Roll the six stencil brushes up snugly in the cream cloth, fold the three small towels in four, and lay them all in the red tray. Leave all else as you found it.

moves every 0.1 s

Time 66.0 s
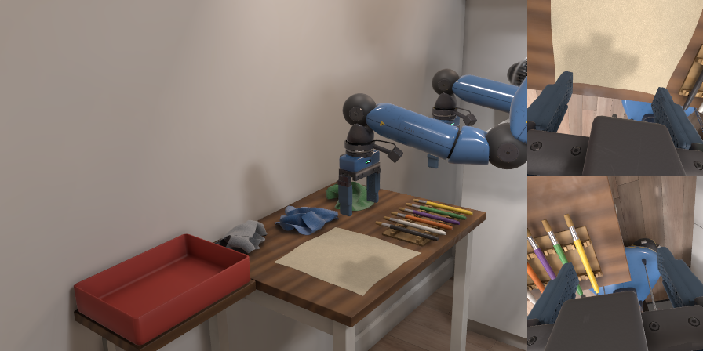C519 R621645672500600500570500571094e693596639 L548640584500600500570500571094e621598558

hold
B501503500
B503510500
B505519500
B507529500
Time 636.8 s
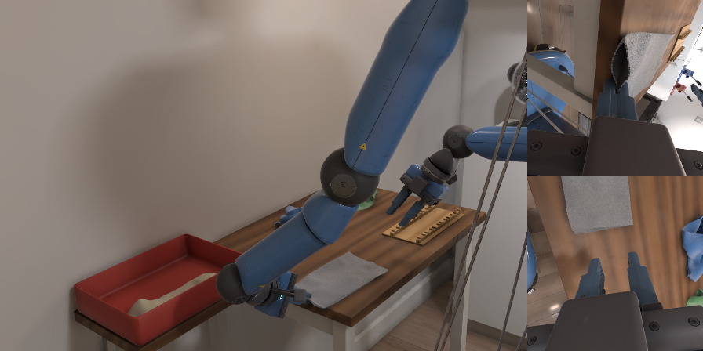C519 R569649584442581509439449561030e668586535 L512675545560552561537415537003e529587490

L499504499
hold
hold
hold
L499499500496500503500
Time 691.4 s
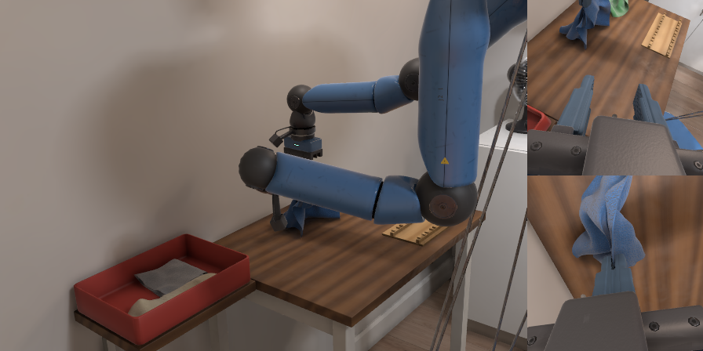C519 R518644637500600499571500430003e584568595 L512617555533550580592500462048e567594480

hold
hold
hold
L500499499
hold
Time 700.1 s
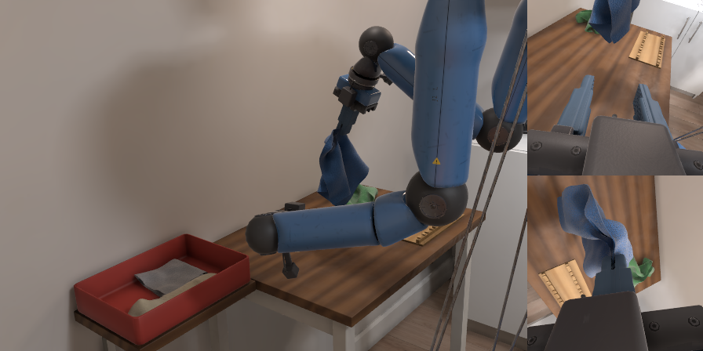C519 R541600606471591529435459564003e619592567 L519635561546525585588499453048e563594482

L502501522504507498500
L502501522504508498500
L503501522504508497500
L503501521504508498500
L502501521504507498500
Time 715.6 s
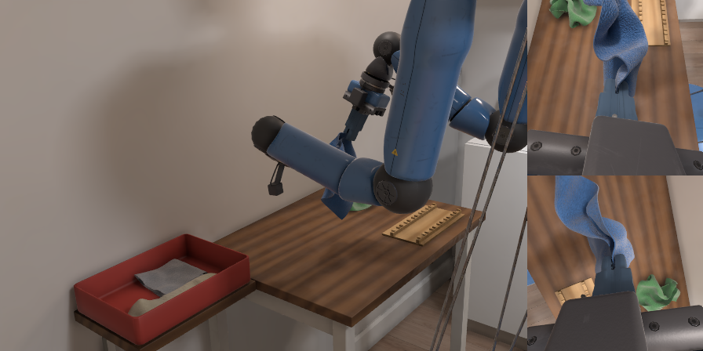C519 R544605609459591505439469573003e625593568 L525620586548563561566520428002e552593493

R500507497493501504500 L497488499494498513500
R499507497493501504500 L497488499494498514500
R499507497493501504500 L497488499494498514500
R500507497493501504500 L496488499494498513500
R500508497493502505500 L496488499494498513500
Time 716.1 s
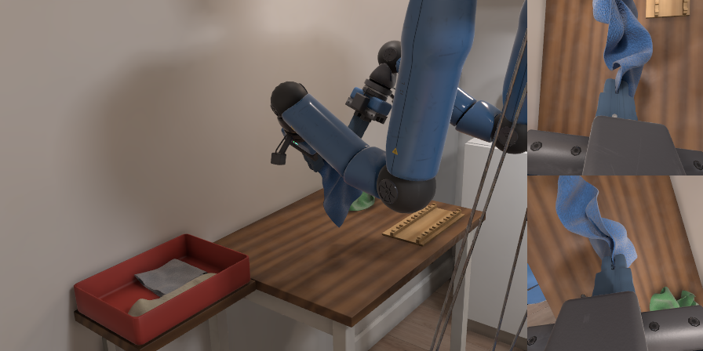C519 R544609608452587493443475578003e628593567 L523613585524581554563529428002e554593494

R500508497493501504500 L497488499493498514500
R500508497493501504500 L497488499493498514500
R500508497493501504500 L496488499494498514500
R500509496492501504500 L496487499494498514500
R499509496493501504500 L497487498494498513500
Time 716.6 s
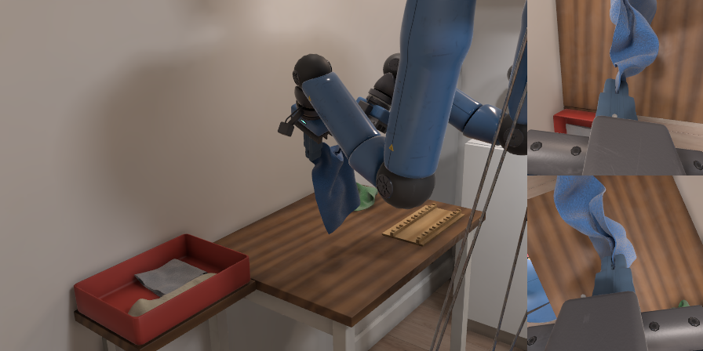C519 R544614606445581482446482582003e631594565 L521606585499590544557536426002e554592497

R499509497493502504500 L497487498493498513500
R499508497493502505500 L496487499493498514500
R500509496493501504500 L496487499494498514500
R500509496493501504500 L497487498494498514500
R499507497494501503500 L498490498495498511500
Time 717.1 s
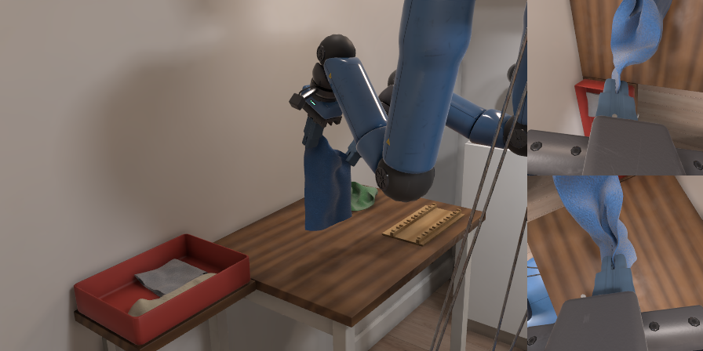C519 R543619604438574473450489586003e634594563 L519599584474591532550541424002e555591503

L499495500
L499499500499500501500
hold
R500500499
hold
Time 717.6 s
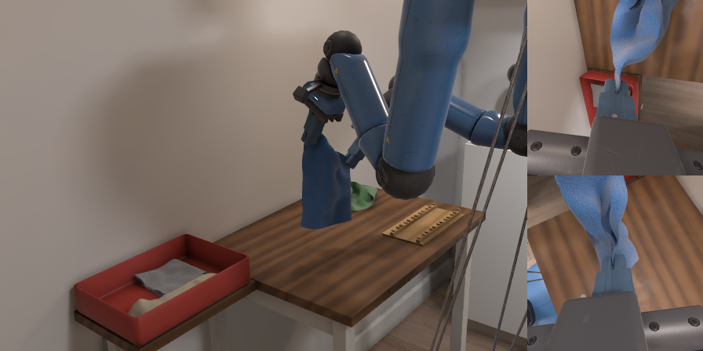C519 R543620604437572472450490586003e634594563 L519598584470591529549541423002e556591504

hold
R501500500
hold
hold
R500500499
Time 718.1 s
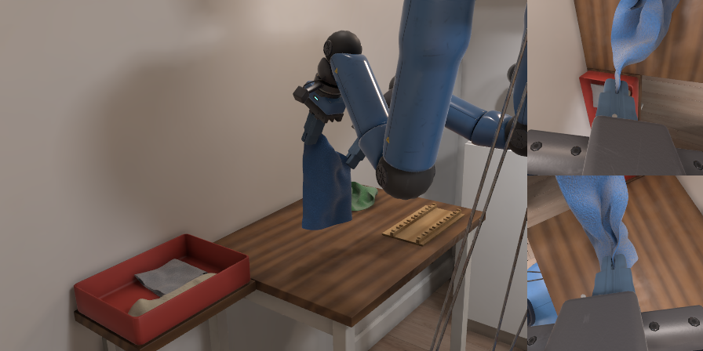C519 R543620603437572472450490586003e634594563 L519598584470591529549541423002e556591504

hold
R501500500500500500512
R501499500
R501499500500500500527
R500499500
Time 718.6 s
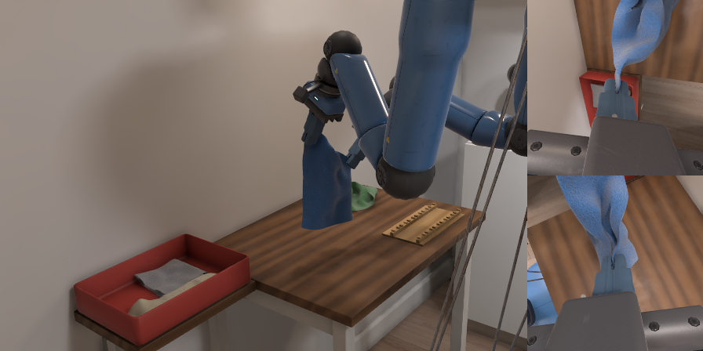C519 R544620603437572472450490586004e634594563 L519598584470591529549541423002e556591504

R500499500500500500540
R501499500
hold
R501499500
R501500500499500501500
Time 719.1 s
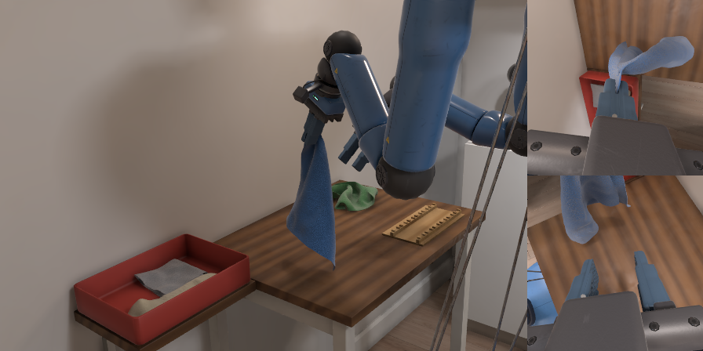C519 R544620603437572472450490586044e634594563 L519598584470591529549541423002e556591504

R505502501497502505500
R509505502495503508500
R513507502494504509503
R515508502493504510500
R516510502493504510500
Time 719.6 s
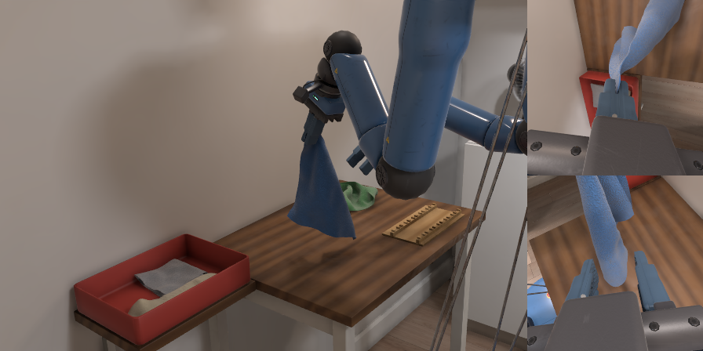C519 R549623604426560469456492589044e639594557 L519598584470591529549541423002e556591504

R517511503493504510504
R518512504494504510500
R520513504494504510500
R522513503493504509500
R523514503493504509500
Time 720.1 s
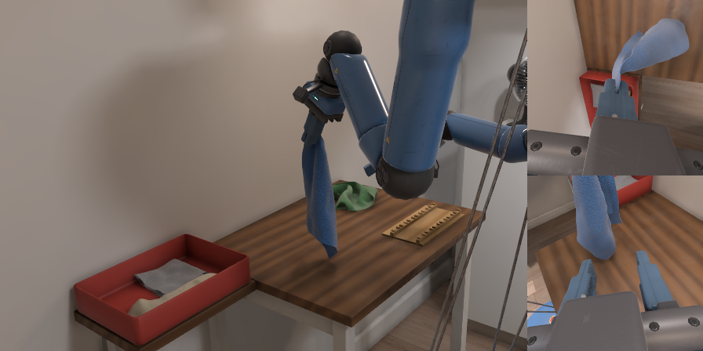C519 R560629606414541469464496593048e640593551 L519598584470591529549541423002e556591504

R524515505493504510500
R523515505494504509500
R514509503497503505500
hold
hold
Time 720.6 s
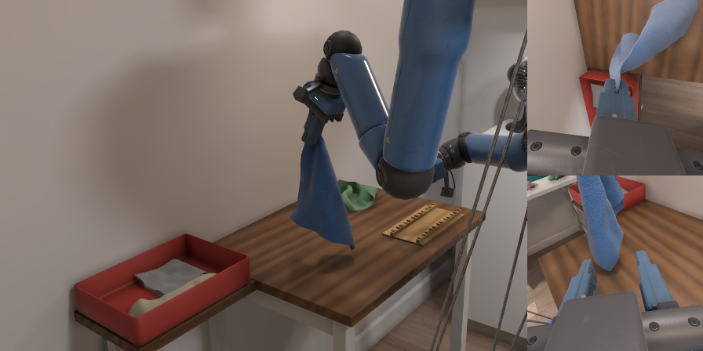C519 R569635608408527472470499595048e639593551 L519598584470591529549541423002e556591504

hold
hold
hold
hold
R500500501
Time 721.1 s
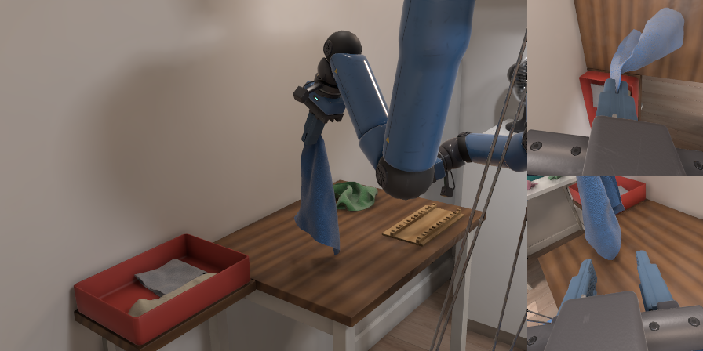C519 R569635608408527471470499595048e639593551 L519598584470591529549541423002e556591504

hold
hold
hold
hold
hold
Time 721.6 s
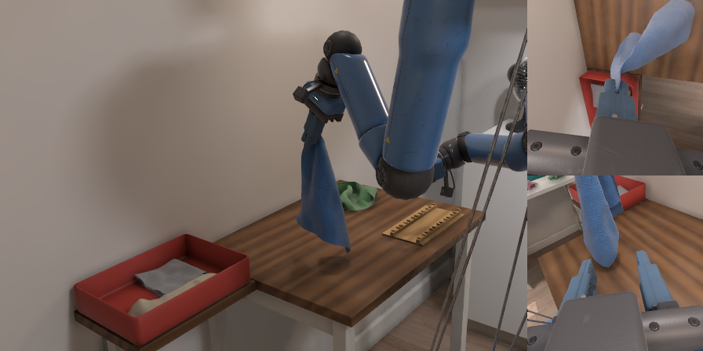C519 R569635608408528471470499595048e639593551 L519598584470591529549541423002e556591504

hold
hold
hold
hold
hold
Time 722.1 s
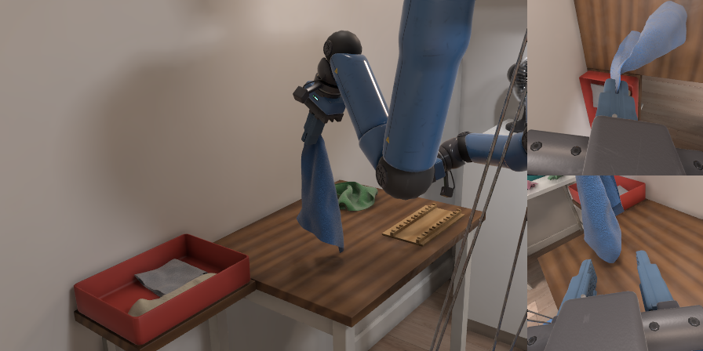C519 R569635608408528471470499595048e639593551 L519598584470591529549541423002e556591504

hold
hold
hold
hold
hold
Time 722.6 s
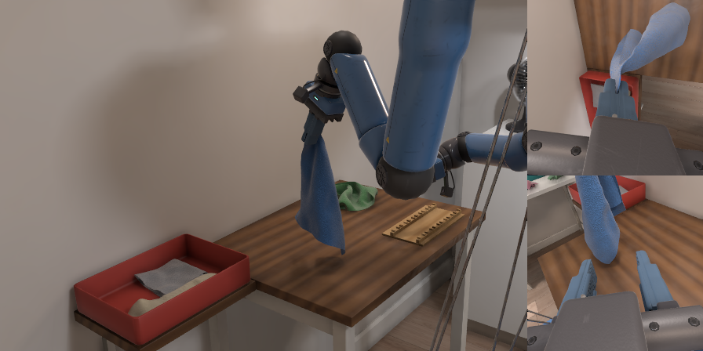C519 R569635608408528471470499595048e639593551 L519598584470591529549541423002e556591504

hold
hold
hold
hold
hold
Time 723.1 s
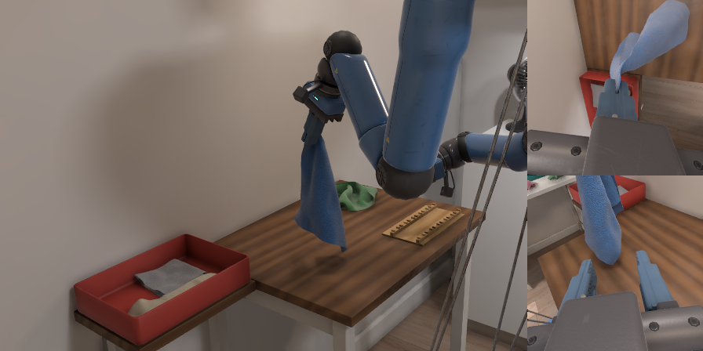C519 R569635608408528471470499595048e639593551 L519598584470591529549541423002e556591504

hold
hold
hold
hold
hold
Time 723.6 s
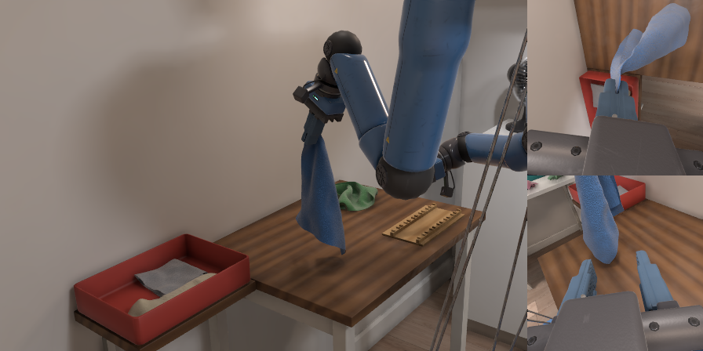C519 R569635608408528471470499595048e639593551 L519598584470591529549541423002e556591504

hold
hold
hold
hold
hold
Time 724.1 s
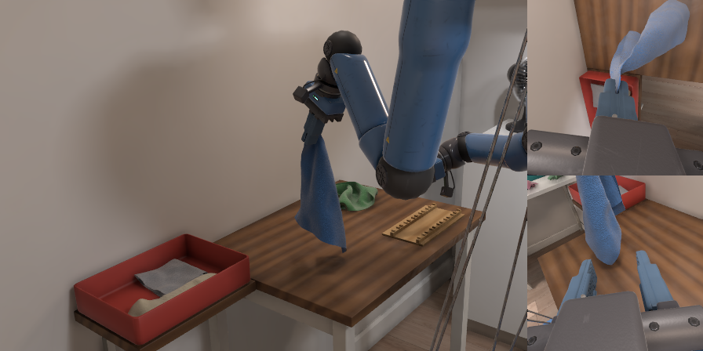C519 R569635608408528471470499595048e639593551 L519598584470591529549541423002e556591504

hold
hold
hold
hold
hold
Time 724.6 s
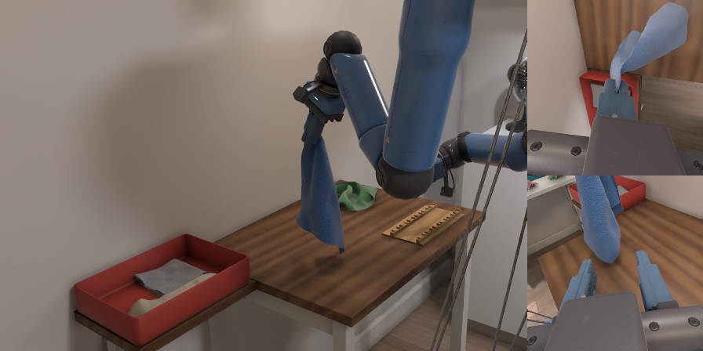C519 R569635608408528471470499595048e639593551 L519598584470591529549541423002e556591504

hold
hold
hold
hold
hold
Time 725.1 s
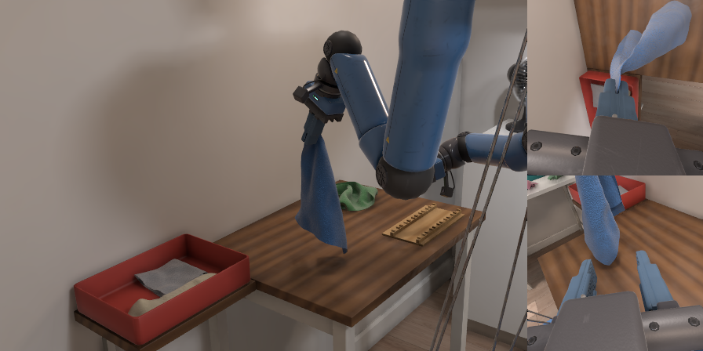C519 R569635608408528471470499595048e639593551 L519598584470591529549541423002e556591504

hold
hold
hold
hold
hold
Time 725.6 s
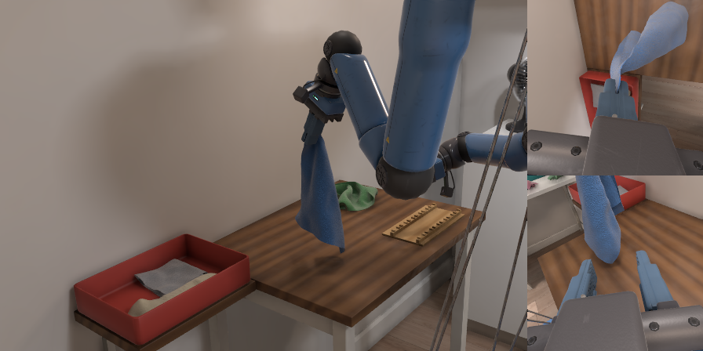C519 R569635608408528471470499595048e639593551 L519598584470591529549541423002e556591504

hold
R499500500499499500500 L500500500498505503500
R498500500499498500500 L500500500497511505500
R498500501500497501500 L500500500496512506500
R499501501 L500499500496512506500
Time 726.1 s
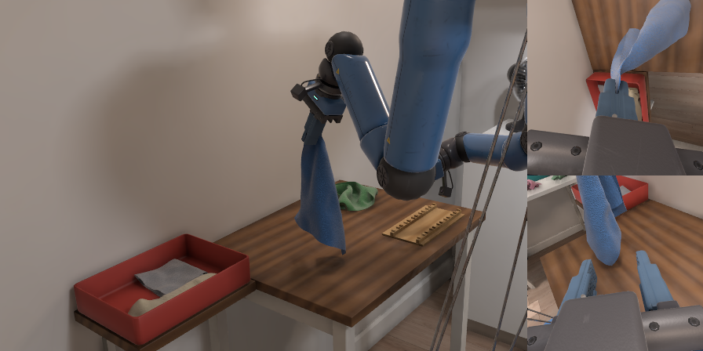C519 R568635608409527469468500595048e639594553 L519598584468590530538541417002e556591503

R498501500500498500500 L501499500496512506500
R498500500500497500500 L501500500496512506500
R498500500500497500500 L500500500496512506500
R498501500500498500500 L500500500496512506500
R498501500500498500500 L500500500497512506500
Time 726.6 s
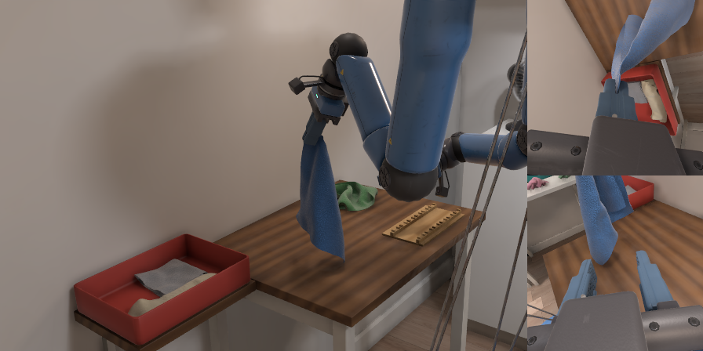C519 R567636609410527465464500593048e638594556 L519598584465589530514537408002e557591502

R499500501500498501500 L500500500497513506500
R499500501500498501500 L500499500496512507500
R498501500500498500500 L501499500496512507500
R498501500499497500500 L501500500496512506500
R498500500499497500500 L500500500496512506500
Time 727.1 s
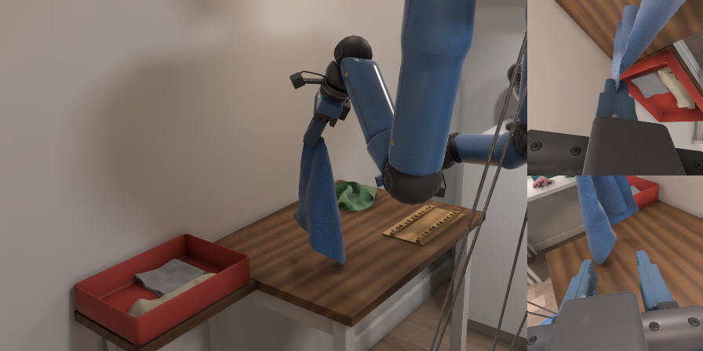C519 R566636609412526461459500591048e637594559 L519598584461586533485529406002e558592500

R498500501500498500500 L500500501496512506500
R498501501500498500500 L501500500496512506500
R499501500500498500500 L501500500496512506500
R499500500500498501500 L500499500496512506500
R498500500500497501500 L500499500496512506500
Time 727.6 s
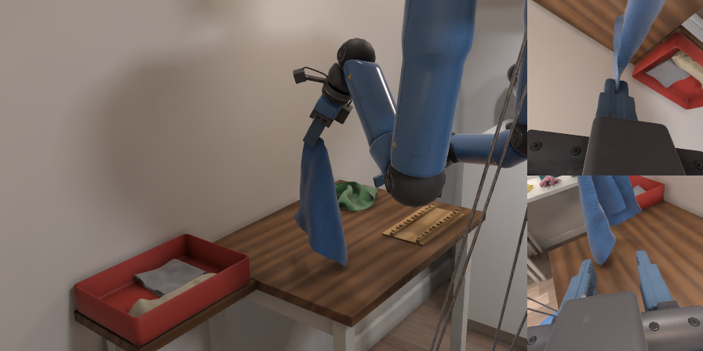C519 R565637609413525457456500590048e636594562 L519598584459584535461519410002e559592498

R498501500500497500500 L500500500496512506500
R498501501500498500500 L500500501497512506500
R498501501500498500500 L501500501497512506500
R499500501500498500500 L501500500496512506500
R499500500500498500500 L501499500496512506500
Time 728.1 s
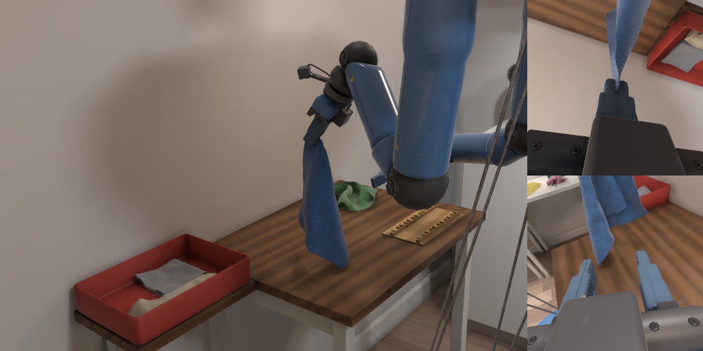C519 R564637610415525453452500587048e635594566 L519598585458582539439507421002e559593496

R498501500500498500500 L501499500496512506500
R498501500500498500500 L501500500496511506500
L500500500498507504500
R500500500500499500500
hold
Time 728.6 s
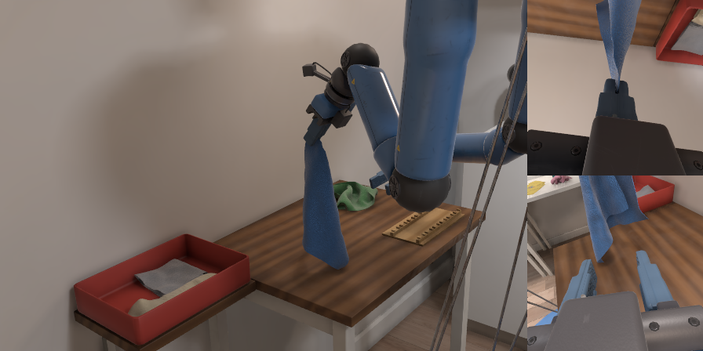C519 R563638610416524451449500586048e635594568 L520598585458581541428498431002e560593494

R500499500
hold
hold
R500500500
hold
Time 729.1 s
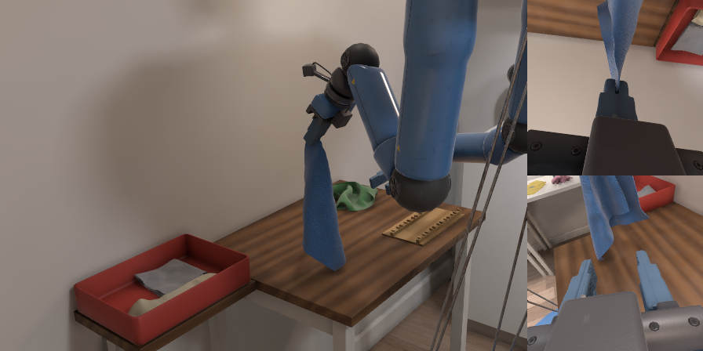C519 R563637610417524450449500586048e634594568 L520598585458581541428498431002e560593494

hold
hold
hold
hold
hold
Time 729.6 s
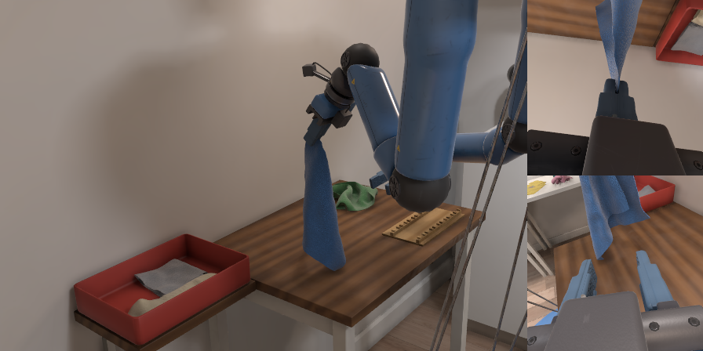C519 R563637610417524450449500586048e634594568 L520598585458581541428498431002e560593494

hold
hold
hold
hold
hold
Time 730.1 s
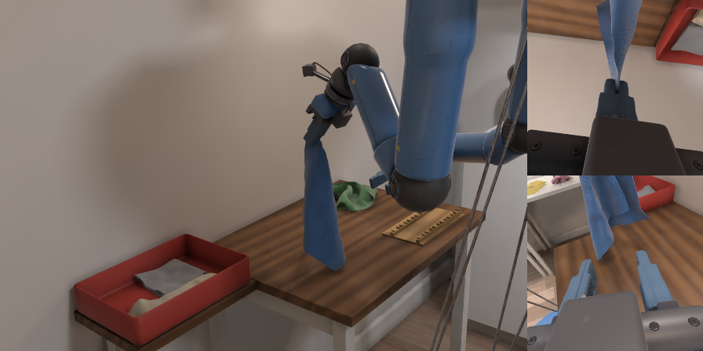C519 R563637610417524450449500586048e634594568 L520598585458581541428498431002e560593494

hold
hold
hold
hold
hold
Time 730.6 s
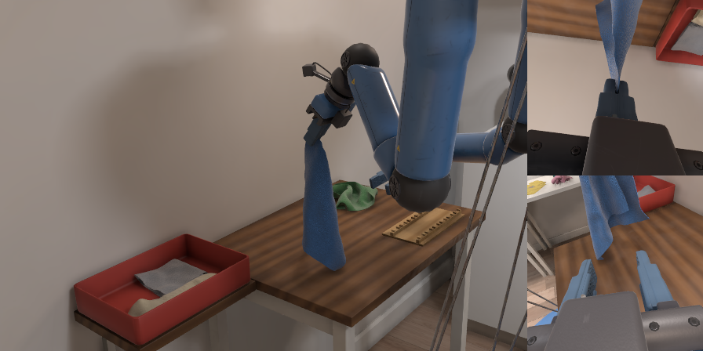C519 R563637610417524450449500586048e634594568 L520598585458581541428498431002e560593494

hold
hold
R490502501499495501500
R479504502499490501500
R475504503499488501500
R475504503500488501497
